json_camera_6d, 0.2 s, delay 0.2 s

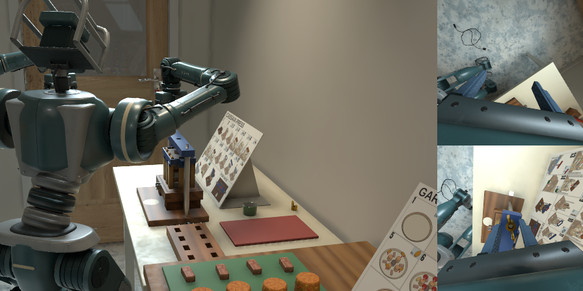R -170 -76 1803, -1 97 26, 75 -16 64, 38. L -591 -150 1878, -3 97 25, 60 -19 78, 98. Base. Camera 658, 3 -97 -26
{"right": {"position": [-0.170, -0.076, 1.803], "rotation": [-0.657, -0.205, 0.725, 0.753, -0.161, 0.638], "gripper": 0.038}, "left": {"position": [-0.591, -0.150, 1.878], "rotation": [-0.801, -0.175, 0.572, 0.598, -0.188, 0.779], "gripper": 0.098}, "base": [0.000, 0.000, 0.000]}

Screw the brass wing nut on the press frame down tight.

{"right": {"position": [-0.169, -0.075, 1.805], "rotation": [-0.637, -0.208, 0.742, 0.770, -0.155, 0.618], "gripper": 0.038}, "left": {"position": [-0.591, -0.150, 1.878], "rotation": [-0.801, -0.175, 0.572, 0.598, -0.188, 0.779], "gripper": 0.098}, "base": [0.000, 0.000, 0.000]}
